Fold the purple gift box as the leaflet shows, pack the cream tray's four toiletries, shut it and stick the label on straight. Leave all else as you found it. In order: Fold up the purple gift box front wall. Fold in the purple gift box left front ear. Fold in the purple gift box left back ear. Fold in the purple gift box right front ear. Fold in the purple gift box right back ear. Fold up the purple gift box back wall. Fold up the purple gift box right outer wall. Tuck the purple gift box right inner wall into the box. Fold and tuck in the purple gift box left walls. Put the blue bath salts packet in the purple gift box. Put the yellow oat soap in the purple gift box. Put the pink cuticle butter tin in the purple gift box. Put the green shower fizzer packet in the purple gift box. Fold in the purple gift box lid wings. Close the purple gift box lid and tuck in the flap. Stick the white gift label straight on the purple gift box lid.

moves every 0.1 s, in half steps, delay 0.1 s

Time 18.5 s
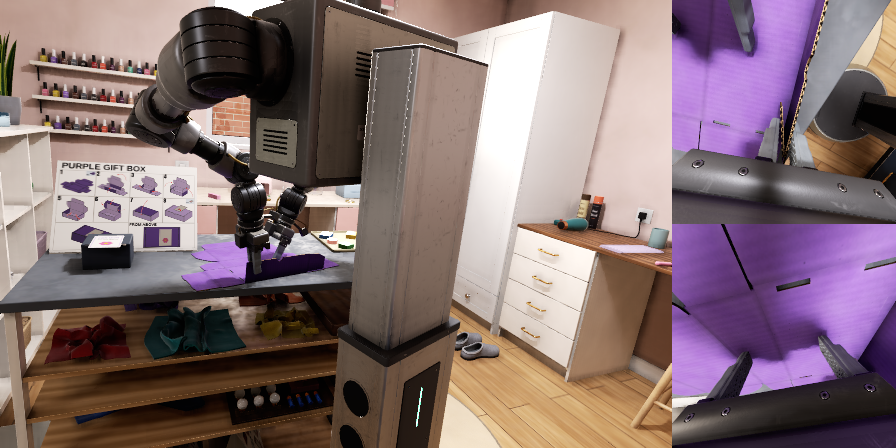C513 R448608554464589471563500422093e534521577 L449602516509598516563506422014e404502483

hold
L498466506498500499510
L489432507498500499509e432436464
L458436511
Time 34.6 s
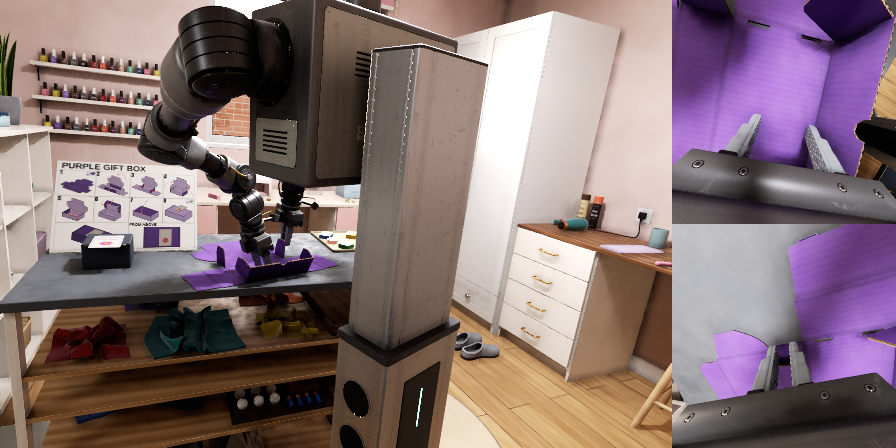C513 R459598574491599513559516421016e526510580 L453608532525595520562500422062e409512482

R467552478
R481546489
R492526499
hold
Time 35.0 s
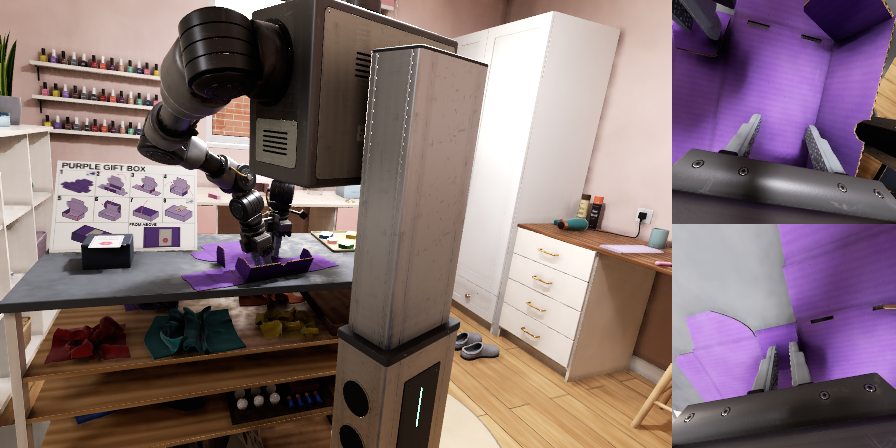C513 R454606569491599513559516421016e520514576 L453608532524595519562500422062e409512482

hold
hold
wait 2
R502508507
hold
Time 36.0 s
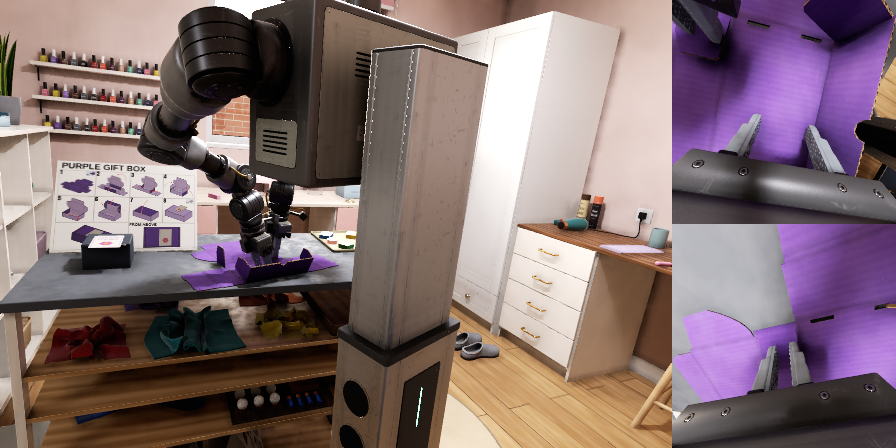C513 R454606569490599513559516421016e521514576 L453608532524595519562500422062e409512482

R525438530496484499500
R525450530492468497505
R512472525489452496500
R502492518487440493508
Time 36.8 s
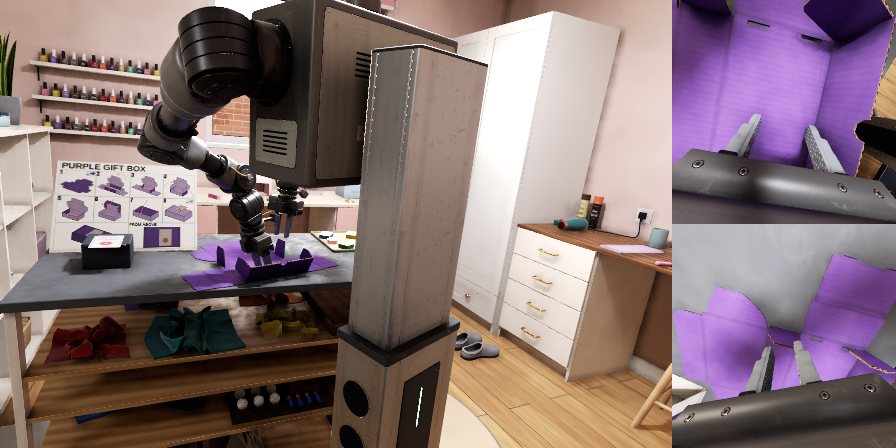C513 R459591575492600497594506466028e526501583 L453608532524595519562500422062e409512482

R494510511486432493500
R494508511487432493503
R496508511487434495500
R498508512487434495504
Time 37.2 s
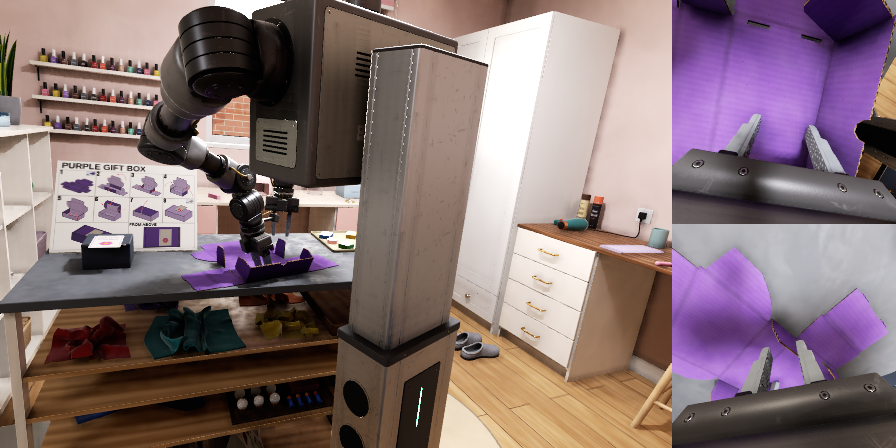C513 R458591576502599486599500514034e516497580 L453608532524595519562500422062e409512482

R498508512487436493500
R496508511489442494500
R495508509493462495500
R498506506496482499500
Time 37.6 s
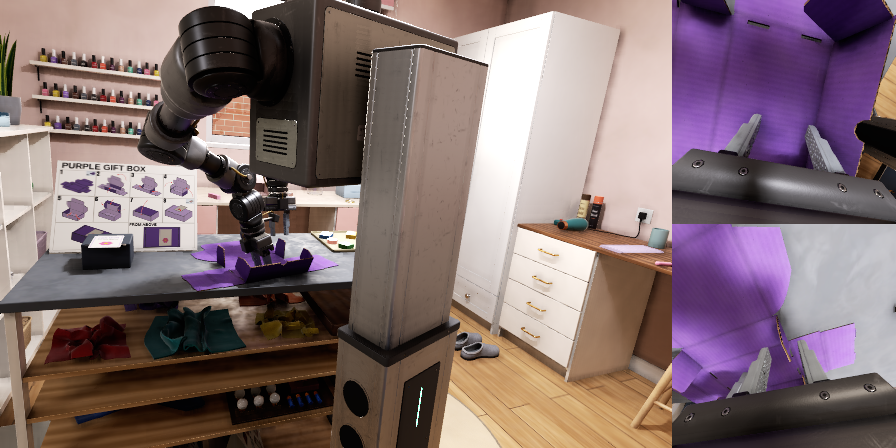C513 R457591578513597481582500557038e502496572 L453608532524595519562500422062e409512482

hold
hold
R501508504500500500500
hold
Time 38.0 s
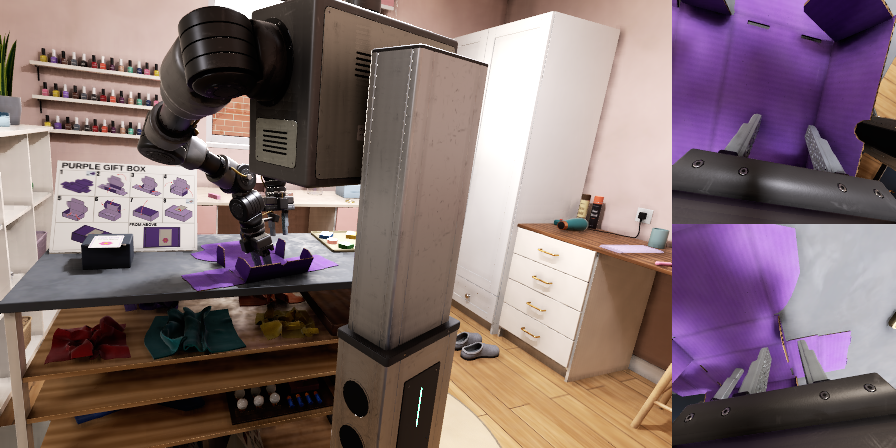C513 R457591578515597481577501564038e499496570 L453608532524595519562500422062e409512482

hold
R500506506
hold
R501506504
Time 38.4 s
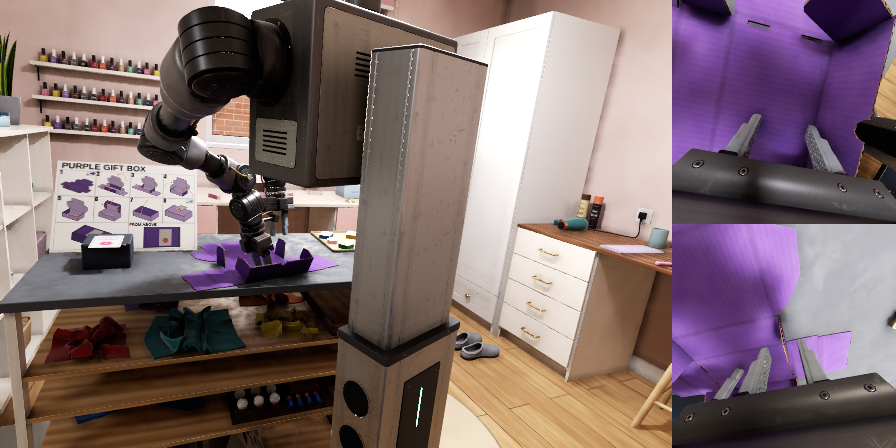C513 R457591578515597481577500564038e499496570 L453608532524595519562500422062e409512482

R501508503500500500494
R504524501
R507542498500502500488
R508552496
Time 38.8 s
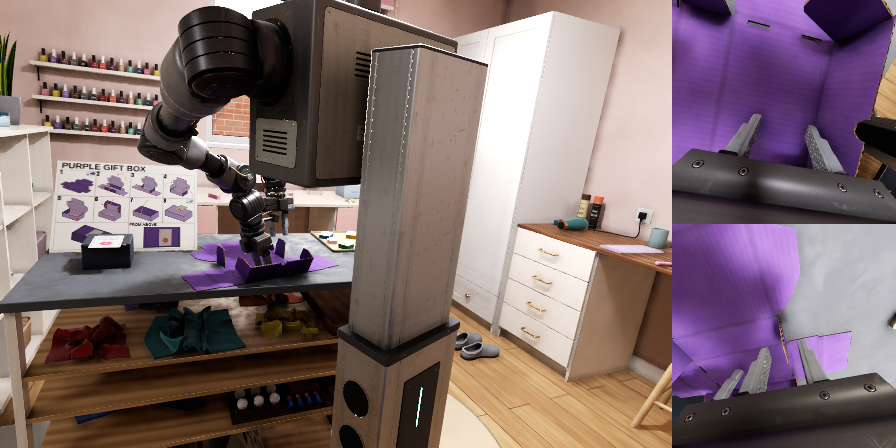C513 R458594577515597481577500564027e500499569 L453608532524595519562500422062e409512482

R506548496
R505532498
hold
hold
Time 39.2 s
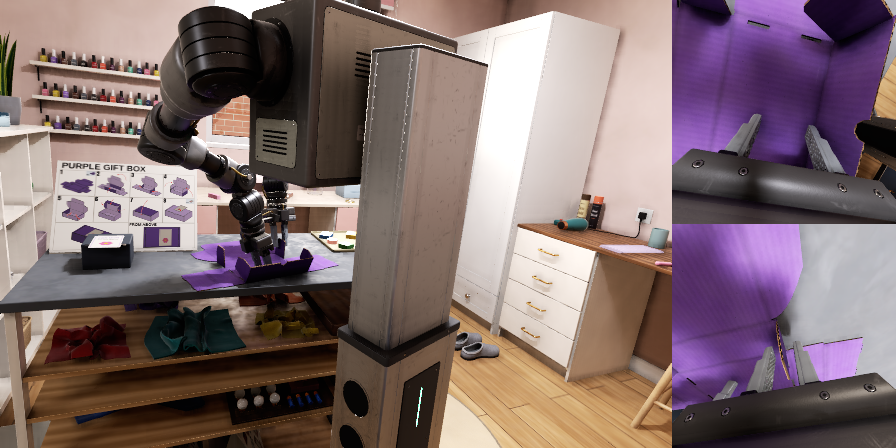C513 R459601576515597481578500563026e499503568 L453608532524595519562500422062e409512482

R499506504498500499474
hold
hold
hold
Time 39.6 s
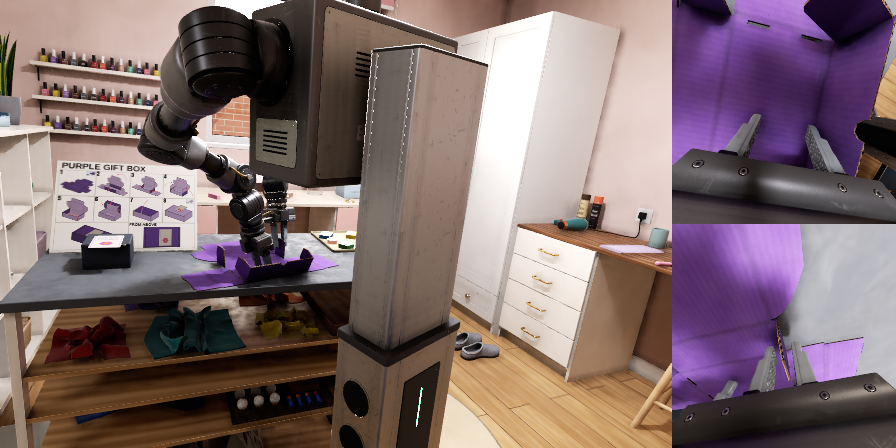C513 R459601576515597481578500563015e499503567 L453608532524595519562500422062e409512482

hold
hold
hold
hold
R508508503513500507500
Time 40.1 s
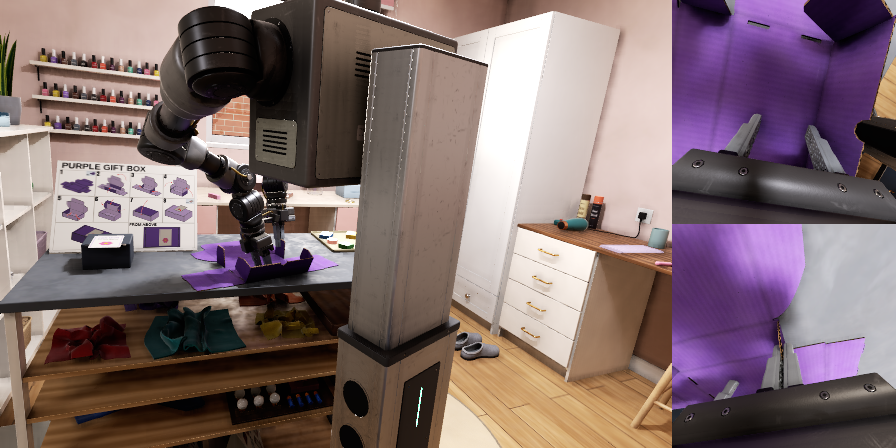C513 R458601575515597481578501563002e499503567 L453608532524595519562500422062e409512482

R511502500524500517500
R513502498526500522500e558488541
R513502498524500521500e537496521
R512502496526500522500
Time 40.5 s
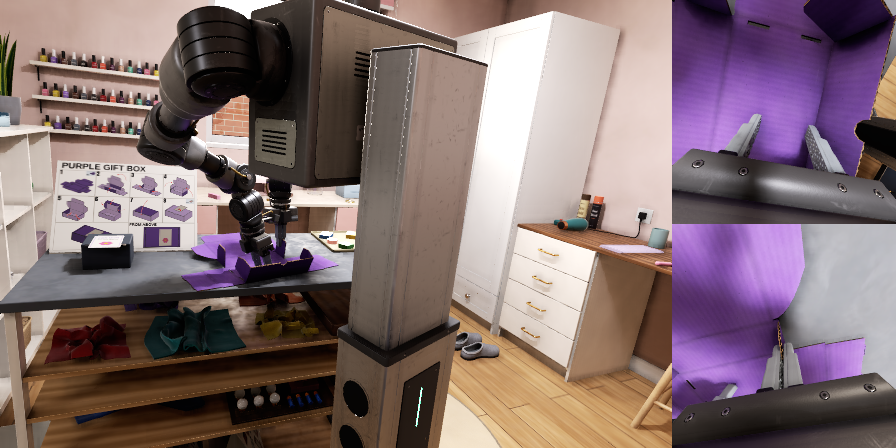C513 R459599574504600495578500563002e513501578 L453608532524595520562500422062e409512482

R512504496527500520500
R513504494527500520500
R513506494525500519500
R515508493524498521500
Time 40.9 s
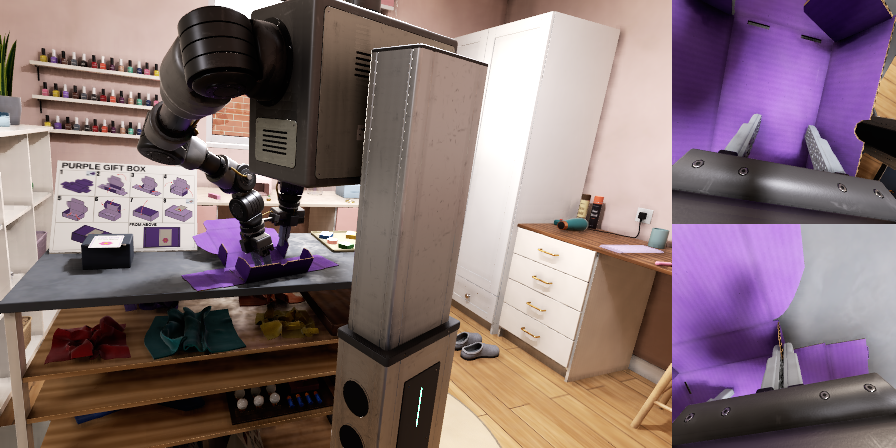C513 R461598572488598516578499562002e526501583 L454608532525595519562500421062e409512482

R517510487523498519500
R524516481518500515500
R528522476514498509500
R532534469
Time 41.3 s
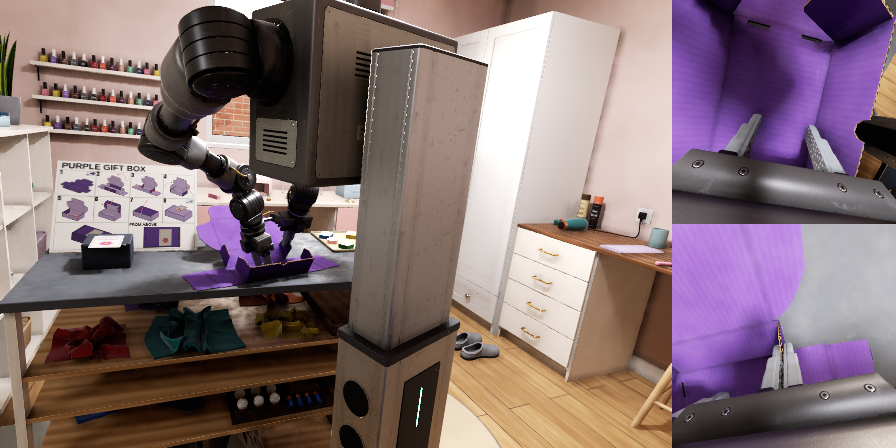C513 R464597570473590535579500562002e533504584 L454608532525595519561500421062e409512482

R534546463
R533556465492496493500
R531562473e438530470
R520554486
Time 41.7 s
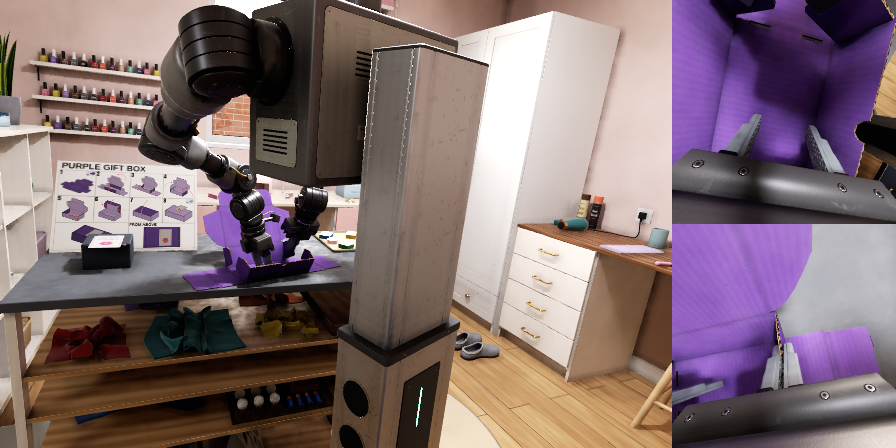C513 R469600563470586540579500561002e534509583 L454608532525595519561500421062e410512483

R511542500
hold
hold
hold
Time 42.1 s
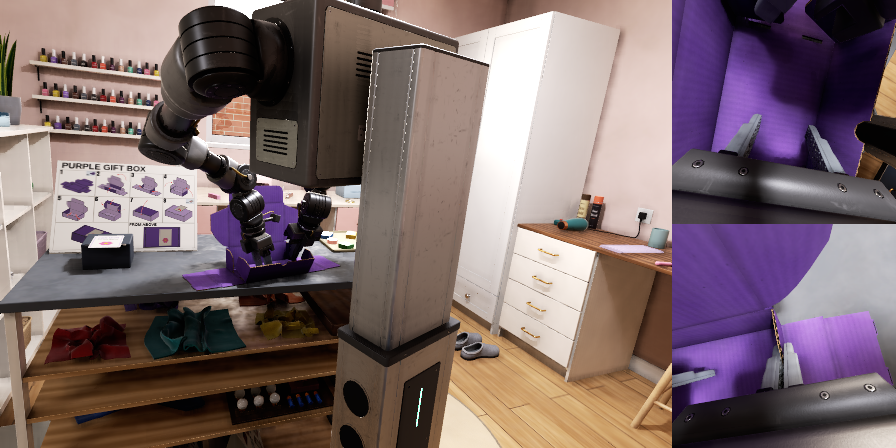C513 R471603561470587539579500562002e534510583 L454608532525595519561500421062e410512483

L494486500
L485444495497498501489
R501526509 L474418491499498510500
L461426478497496520475e425424467
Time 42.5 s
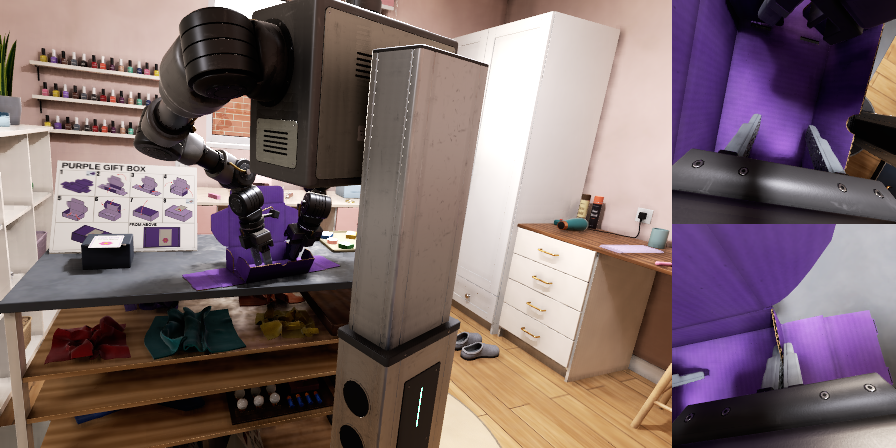C513 R471603560470588538578500562002e534510583 L452600530523595519561500421052e404505482

L453444471496496528500
L448464467494496534479
R501526509497498497500 L446474466494496536500
L449478469495496532500
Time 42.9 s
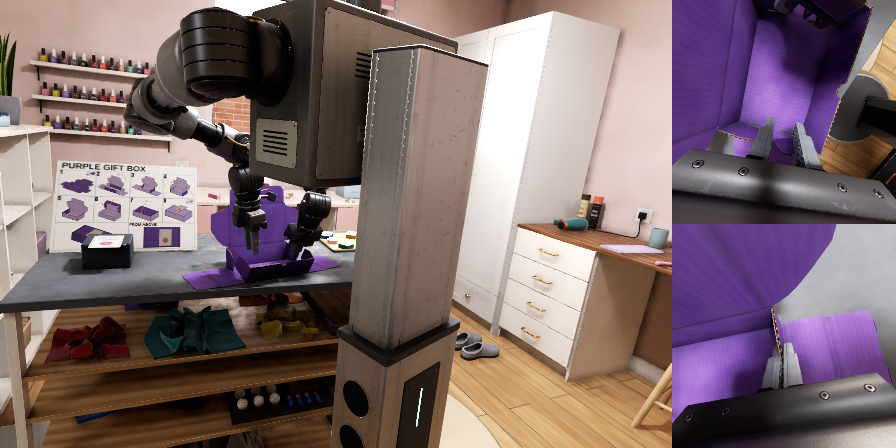C513 R471603560471588538579500562002e534510583 L444589523505598518563511423019e402495484

L466488482495498521500
L482498496496498511500
hold
L498506506
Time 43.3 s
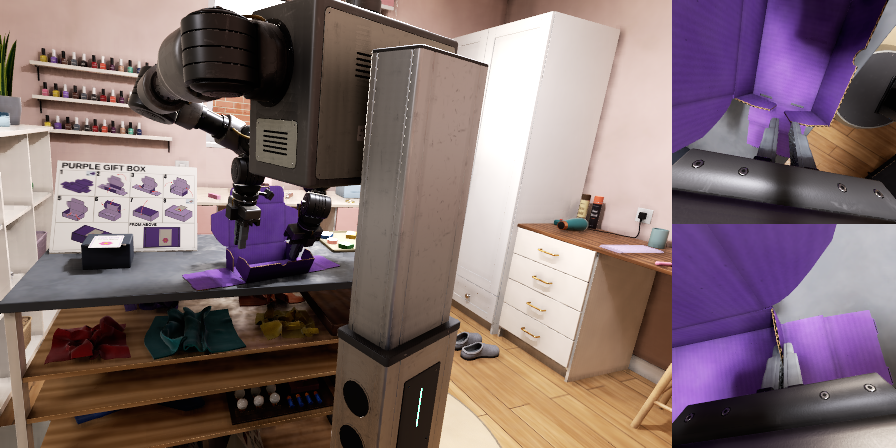C513 R471603560470588538579500562002e534510583 L436585518489598515562519424016e404490486

L498506506
hold
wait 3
L497508509
hold
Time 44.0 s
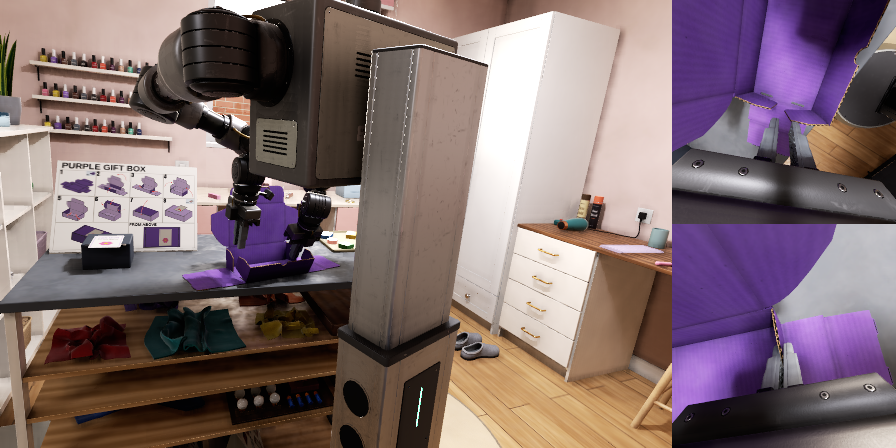C513 R471603560470588538579500562002e534510583 L436585517488598515562519424016e405490486

hold
hold
L499530508500504500500
L499550508499508502500
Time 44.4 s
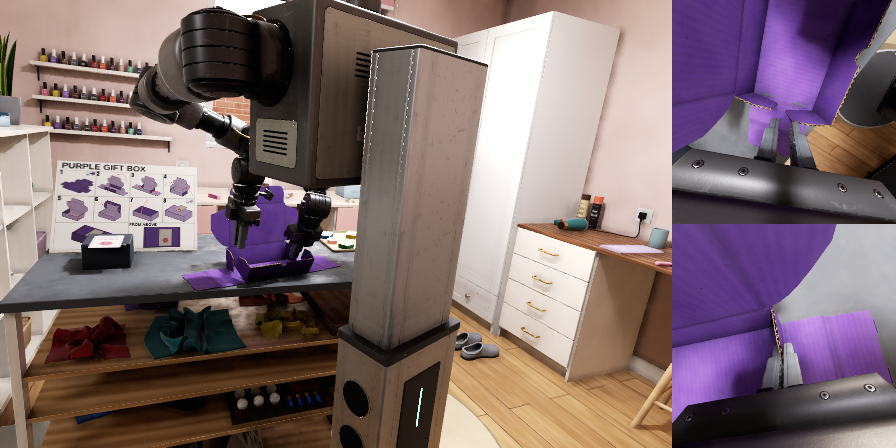C513 R471603560470588538579500562002e534510583 L436587518488598515561519423016e405491486

L492550516
L484534526
L481530529
L483532526e454506463
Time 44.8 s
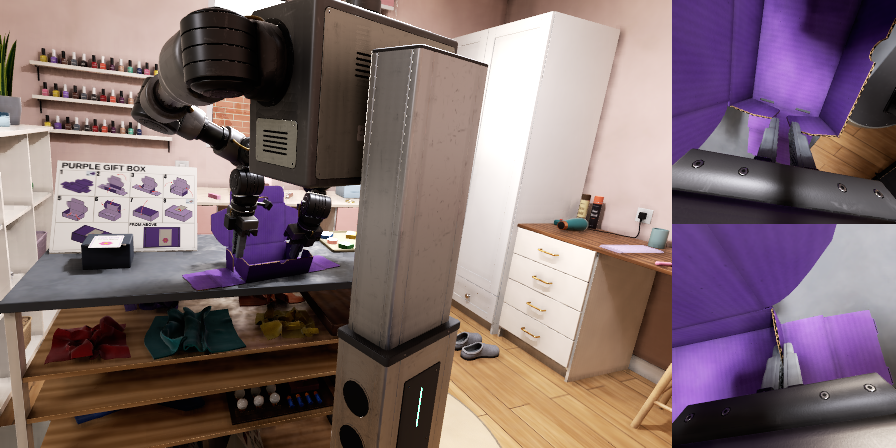C513 R471603560470588538579500562002e534510583 L434593521488598515559520422015e406495486

L490532518
L496530511
L498524506
hold
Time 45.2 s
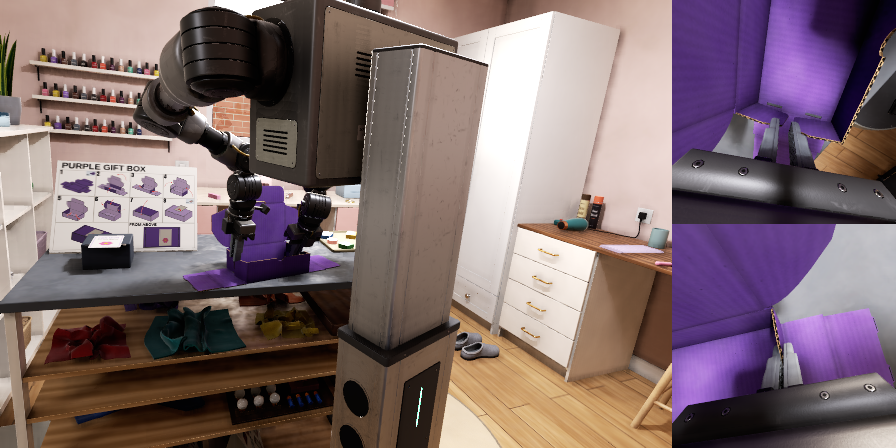C513 R471603560470587538578500562002e534510583 L433596523488598516559520422015e407497486

hold
R497514509497500501500
hold
hold
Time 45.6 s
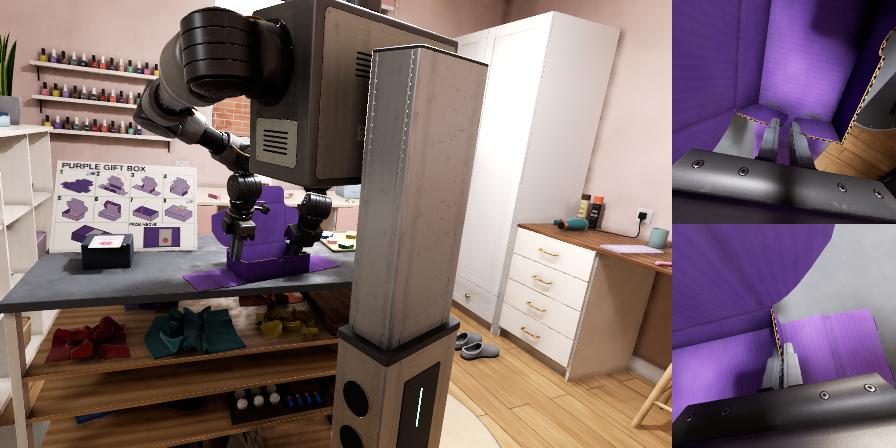C513 R471603560470587538579500562002e534510583 L433596523487598516559520422014e406497486

R499514508
hold
R497514508497500501500
hold
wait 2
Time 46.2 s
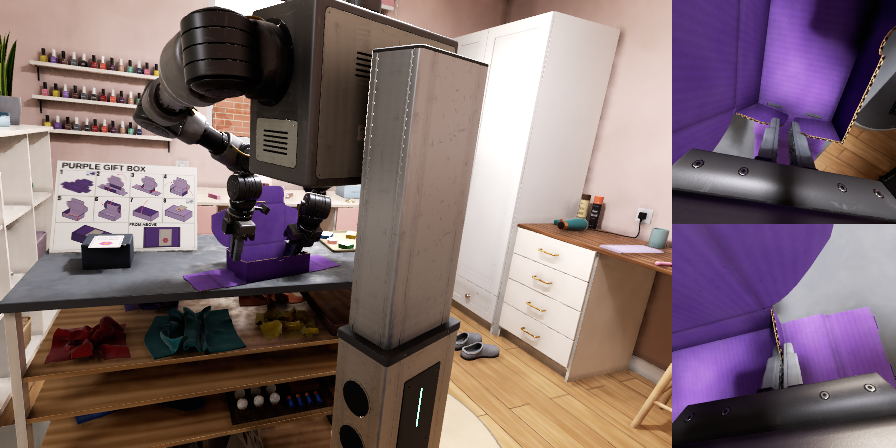C513 R471603560470587538579500561002e534510583 L432596523487598516559520422014e406497486

R499514508498500499518
hold
R499514508497498501500
hold
hold
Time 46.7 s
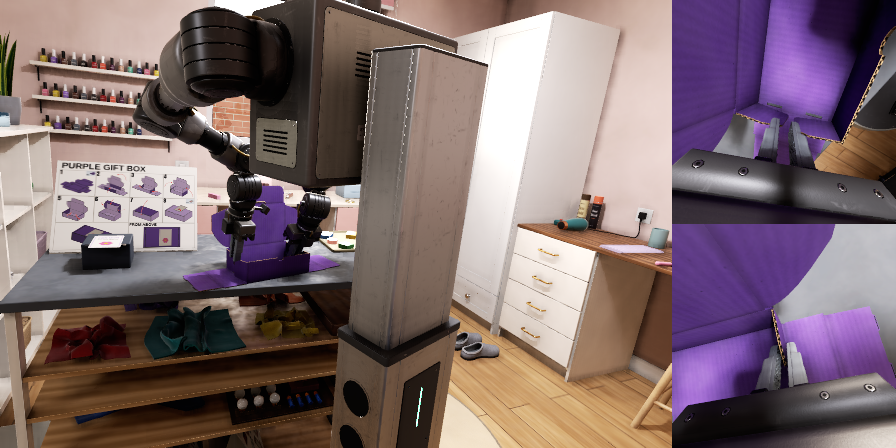C513 R471603560470587538579500561018e534510583 L432596523488598516559520422014e406497486

hold
R502508507498500499500
R516486497496498494500
R529460491493496491500
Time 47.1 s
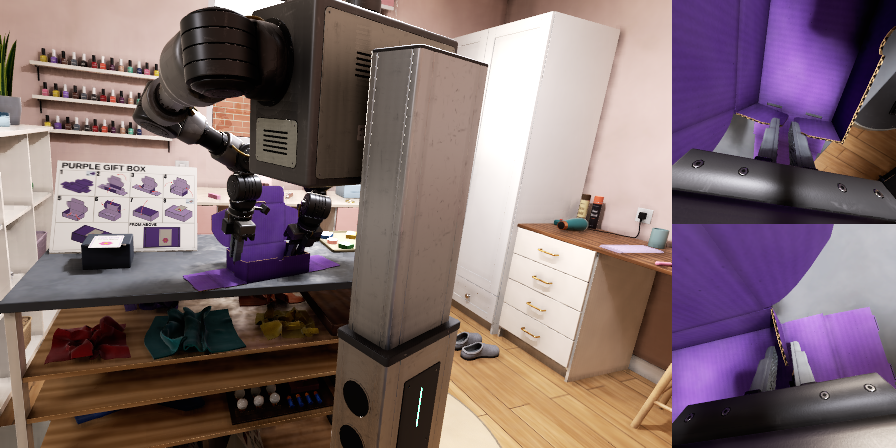C513 R472603560470588538579500562020e534509583 L432596523488598516559520422014e406497486

R547456512485496488500
R566468540477496481497
R578486557472494477500
R578504561469494474480
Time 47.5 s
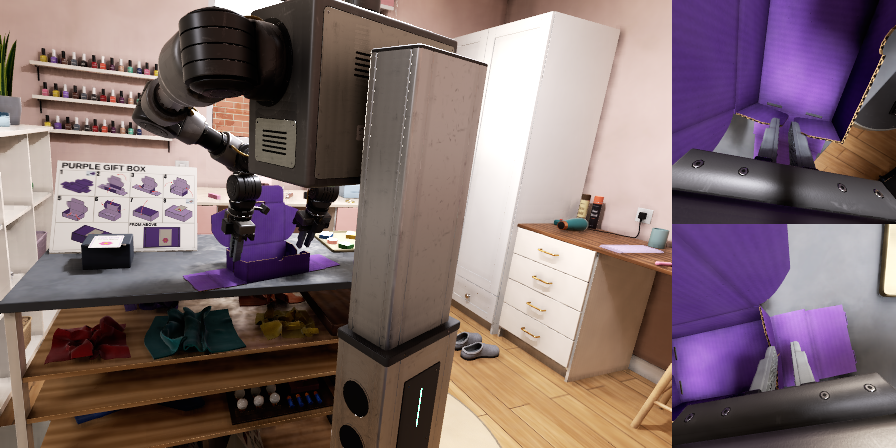C513 R483592563478594527576499564020e548500588 L432597523488598516559520422014e406497486

R574526560469494474500e495468507
R567542555470494477500
R562552552474496478500
R558556546475496481500
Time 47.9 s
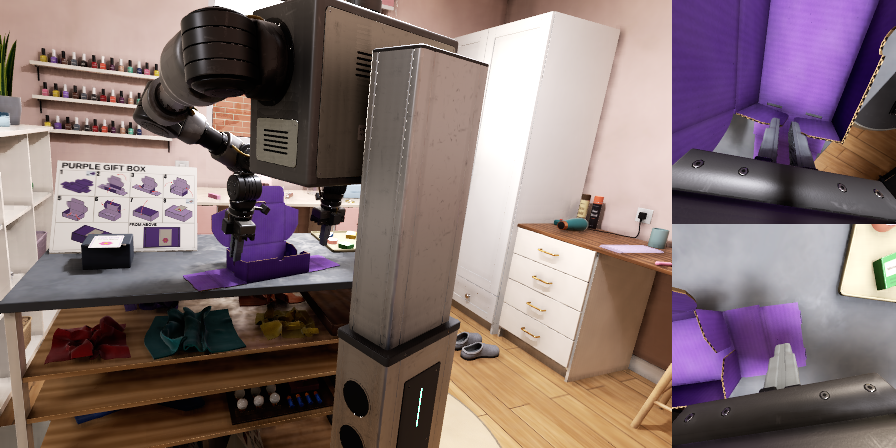C513 R497595573493599509574500568000e557497590 L432596523488598516559520422014e406497486

R538542530483496488500
R517524517492498493500
hold
hold
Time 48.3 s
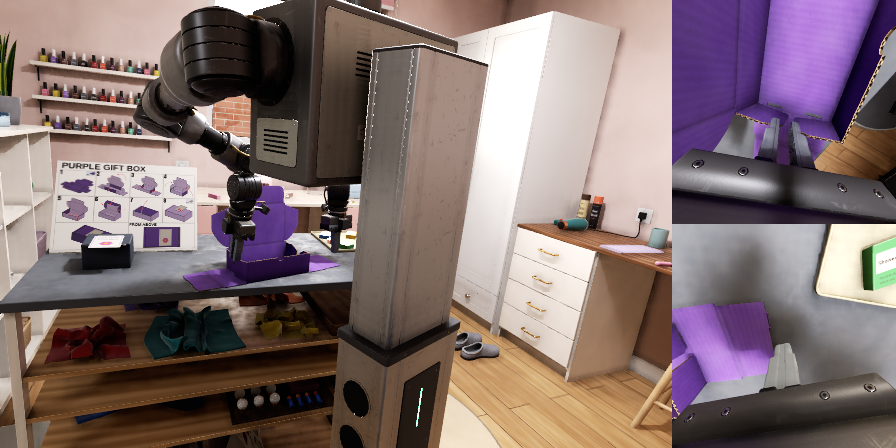C513 R506603579503600496572500570000e557499589 L432596523487598516559520422014e406497486

R499508504
hold
hold
hold
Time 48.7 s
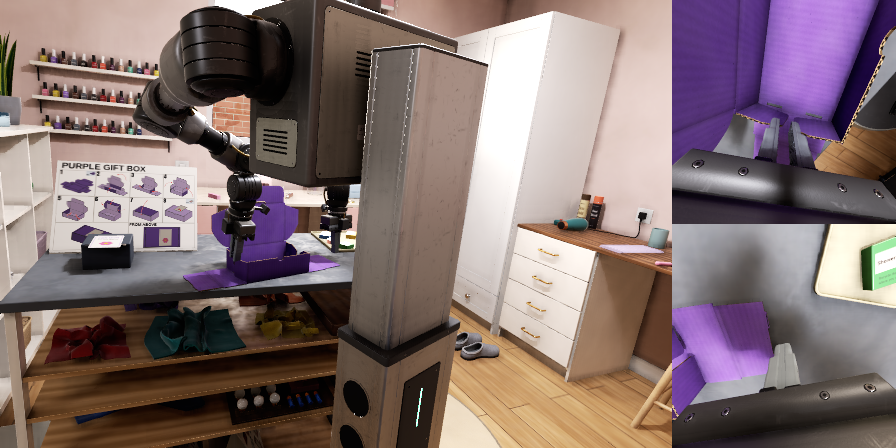C513 R506603579503600497572500569000e557499589 L432596523487598516559520422014e406497486

hold
hold
R497508503
R495506502
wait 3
R492530504
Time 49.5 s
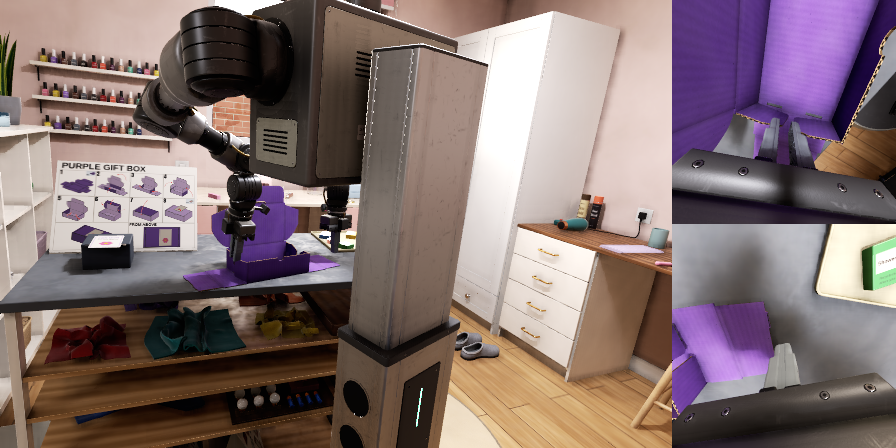C513 R505602579503600497572500569000e557499589 L432596523488598516559520422014e406497486

R488550504499498502500
R489546502
R493528502
R494516500500500500500
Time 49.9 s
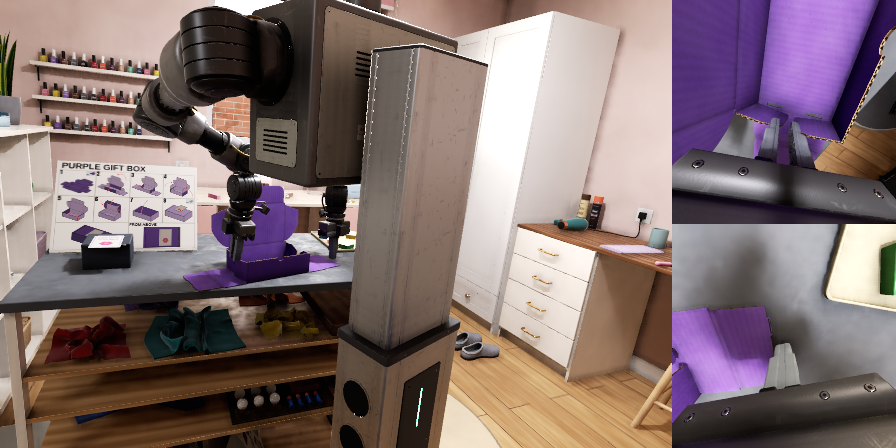C513 R504609579502600497571500570000e554504588 L432596523488598516559520422014e406497486

R492510497
R489510494
R487510493499500502500
R489508496506500508500
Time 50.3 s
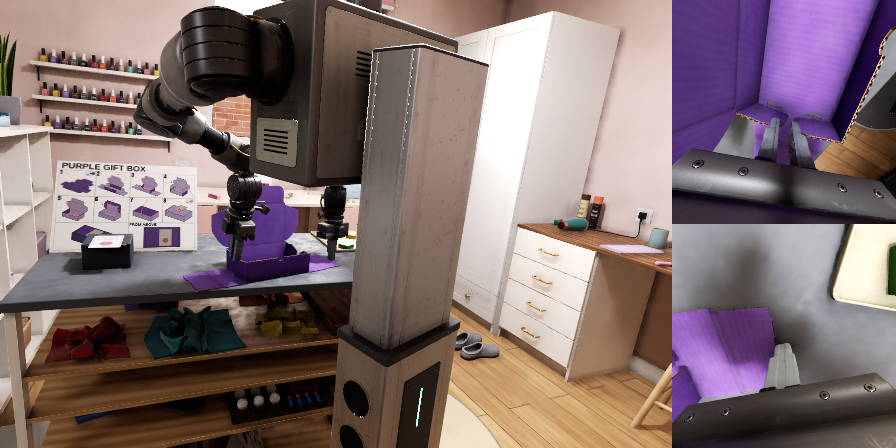C513 R503609579503600498571499570000e554504588 L432596523487598516559520422014e406497486

R489506496511500517500
R491502497516500520500
R491500497518498521500
R490500499518498521500
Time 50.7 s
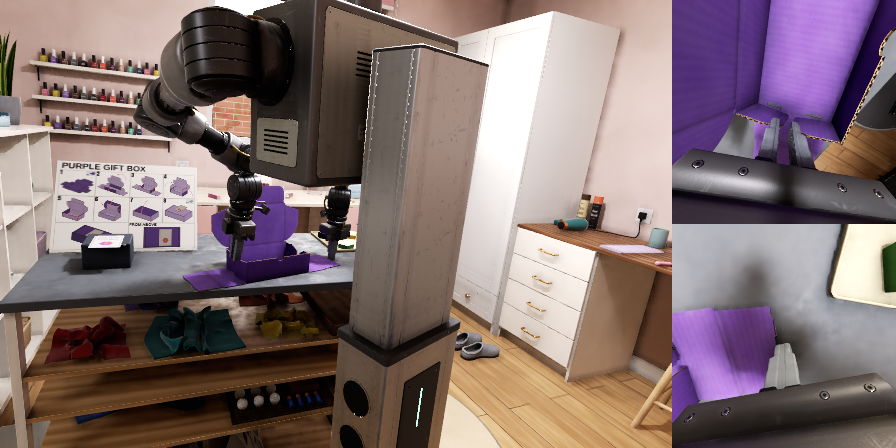C513 R503609578494600508572499570000e559504588 L432596523487598516559520422014e406497486

R490500499514502520500
R492500497508514513500e470500502
R493500495502526507500
R491494495495528507500
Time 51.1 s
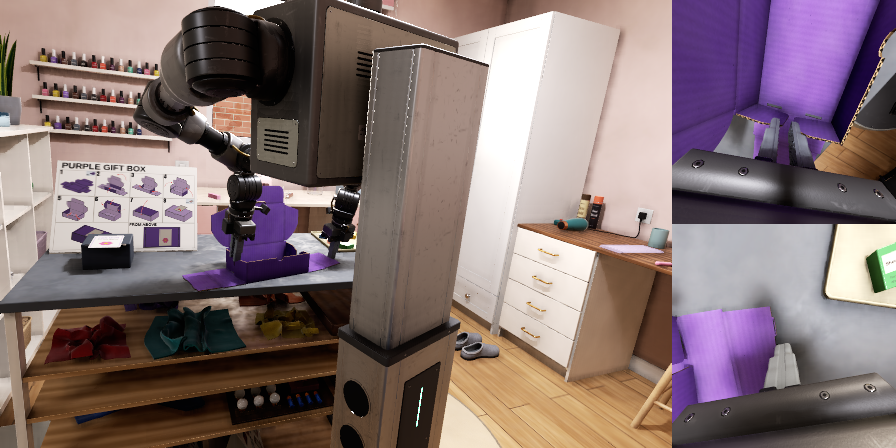C513 R503607578483597520574499567000e566505587 L432596523487598516559521422014e406497486

R491488497491522507500
R489480496487512512500
R485474495483504517500
R479468488482500521500
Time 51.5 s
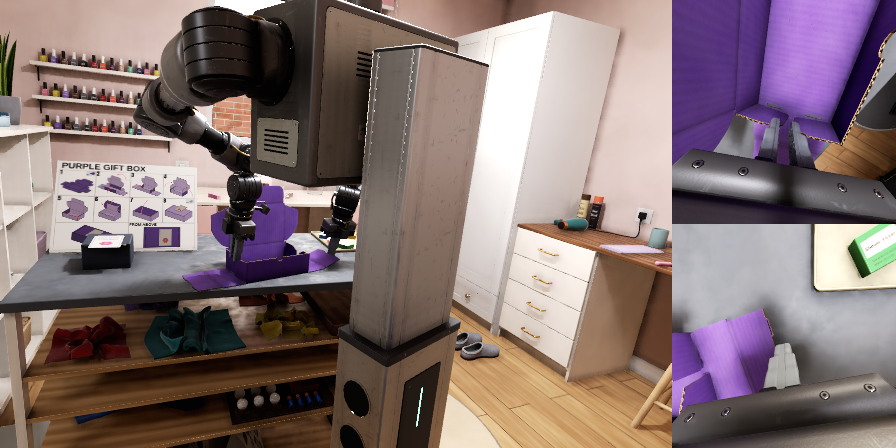C513 R502603577482596520584505554000e569503587 L432596523487598516559520422014e406497486

R472466484481500523500
R461474473482500521500
R451486466484500516500
R444502461488500511500
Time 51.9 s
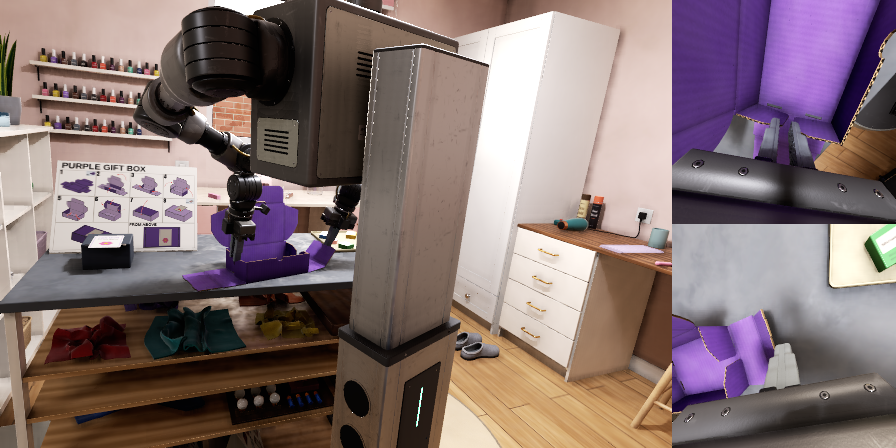C513 R496594572466594508581525552000e576500587 L432596523487598516559521422014e406497486

R450514468e411514511
R497516503498500499500e444498510
R547514542505500493500
R575512564506500489500
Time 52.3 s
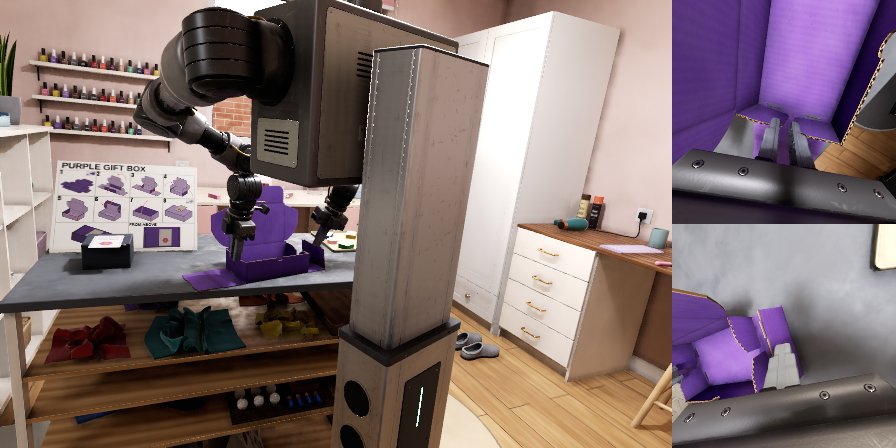C513 R490595567463593505580529552000e573501587 L432596523488598516559520422014e406497486

R572512561505500491500
R547512542503500492500
R519512519
hold
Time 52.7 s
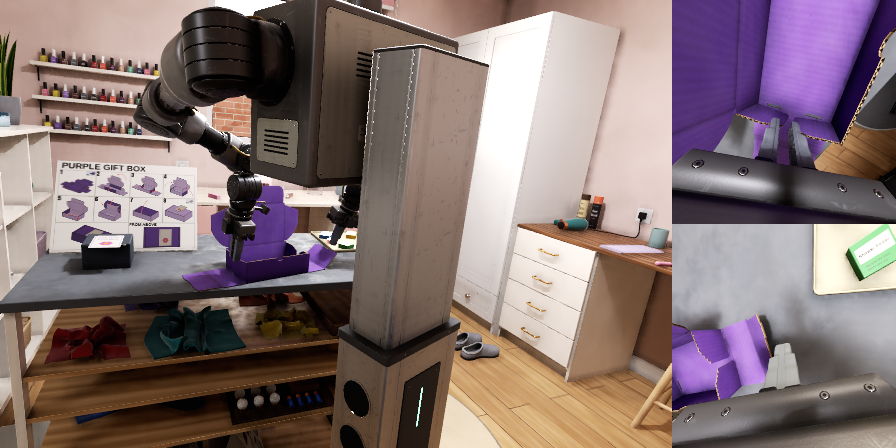C513 R504595578469594510582522553000e582498586 L432596523487598516559521422014e406497486

R497508503
hold
hold
hold
